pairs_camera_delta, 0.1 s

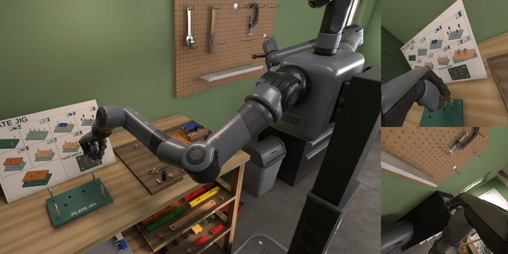R 479 -341 1404, 29 72 64, 28 -70 66, 96, tips 17 -13 122, 29 106 123, 6 107 125, -18 107 121. L -358 109 908, -1 87 49, 94 18 -30, 0, tips 17 -38 123, 24 -53 125, 6 -54 124, -14 -43 56. Base. Camera 687, 1 -87 -49

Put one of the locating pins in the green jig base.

R: position x=+0 y=+0 z=+0 thumb thumb_x=+0 thumb_y=+0 thumb_z=+0 index index_x=+0 index_y=+0 index_z=+0 middle middle_x=+0 middle_y=+0 middle_z=+0 ring ring_x=+0 ring_y=+0 ring_z=+0 | L: position x=-39 y=+21 z=-30 rotation rx=+0.2 ry=-2.5 rz=-0.6 thumb thumb_x=+1 thumb_y=-9 thumb_z=-3 index index_x=+0 index_y=+5 index_z=-2 middle middle_x=+0 middle_y=+5 middle_z=-2 ring ring_x=+0 ring_y=+0 ring_z=+0
